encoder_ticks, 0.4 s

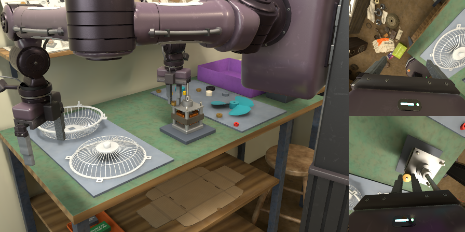R joints 96 25 -111 96 -71 3 58, 471 -86 126, 0 0 -100, -98 -22 0, 22. L joints 114 76 -119 93 -84 5 125, 443 462 196, 0 0 -100, 33 -95 0, 110. Torso joints 780. Base. Camera -218 866 589, 54 -74 -41, -81 -58 -1
3141,2330,783,3140,1246,2088,2709,22,3343,2909,699,3107,1093,2109,3474,110,780,0,0,2048

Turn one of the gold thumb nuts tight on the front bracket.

3142,2326,777,3136,1250,2089,3286,0,3341,2908,698,3106,1095,2110,3474,110,781,0,0,2048
